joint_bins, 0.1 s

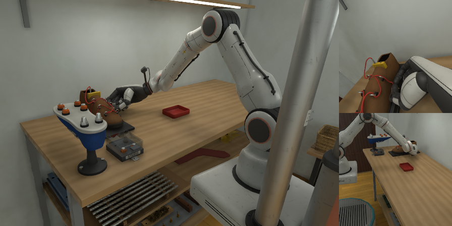R joints 1 38 96 72 58 -71, 718 233 44, -17 81 -56, 98 17 -4, 0, tips 25 54 155, 26 75 157, 10 62 93, -14 58 83, -31 58 75. Torso joints 390. Base. Camera -253 597 445, 75 -55 -37, -58 -82 4

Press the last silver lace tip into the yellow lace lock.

128 127 128 127 128 129 0 128 128 128 128 128 128 128 128 128 128 128 129 128 128 128 128 128 128 128
